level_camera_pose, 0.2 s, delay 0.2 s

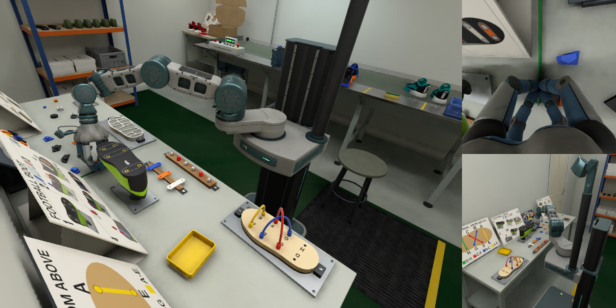R -463 587 726, 10 94 -33, -3 33 94, 8, tips 0 -13 157, 14 0 158, 0 13 158, -14 0 158. Base. Camera 609, 4 57 82, 100 -7 0
R384647432510594467497533594008t500500500i500500500m500500500r500500500 B500500500

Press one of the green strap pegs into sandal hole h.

R392647439508595469496532595008
